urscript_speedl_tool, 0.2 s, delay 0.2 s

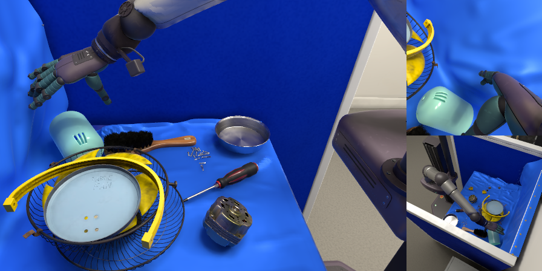R -272 334 586, -28 94 20, -86 -16 -49, 96, tips 16 -25 118, 24 129 112, 4 117 123, -15 127 112, -38 123 85. Camera 487, 3 57 82, 100 -5 0

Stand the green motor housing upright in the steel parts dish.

speedl(in_tool([-0.005, 0.005, 0.022, 0.08, -0.03, -0.16]), a=5)
rq_move(0)
set_thumb([0.000, 0.000, 0.000])
set_index([0.000, 0.000, 0.000])
set_middle([0.000, 0.000, 0.000])
set_ring([0.000, 0.000, 0.000])
set_little([0.000, 0.000, 0.000])
